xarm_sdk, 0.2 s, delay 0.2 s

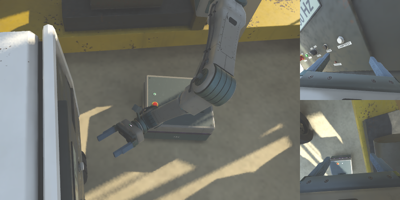R 724 -239 1084, 0 0 -100, 0 -100 0, 110. L 485 708 1121, 80 60 4, 53 -68 -51, 110. Camera 457 1095 2127, -11 -50 -86, -99 1 12
right.set_servo_cartesian([723.8, -239.1, 1084.4, 179.9, 0.1, 0.0])
right.set_gripper_position(850)
left.set_servo_cartesian([484.6, 707.8, 1121.0, -85.6, -59.1, -57.0])
left.set_gripper_position(850)

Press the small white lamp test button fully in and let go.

finish()
